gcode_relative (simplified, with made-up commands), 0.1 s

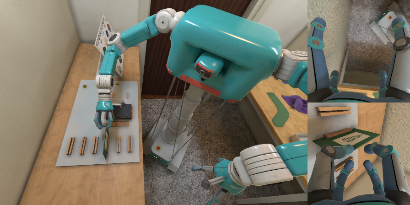R 503 -311 135, 64 43 -64, 77 -33 54, 30, tips 0 -22 123, 22 0 123, 0 22 123, -22 0 123. L 518 179 298, 0 0 -100, 0 -100 0, 126, tips 0 73 123, 73 0 123, 0 -73 123, -73 0 123. Base. Camera 714 -18 793, -57 -20 -79, -48 87 13

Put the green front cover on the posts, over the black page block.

T1 G91 G1 X-0.4 Y0.5 Z-7.5 A0.0 B0.0 C0.0 S22.4
T1 M100 (thumb) 0.0 2.4 0.0
T1 M100 (index) -2.6 0.0 0.0
T1 M100 (middle) 0.0 -2.1 0.0
T1 M100 (ring) 1.8 0.0 0.1
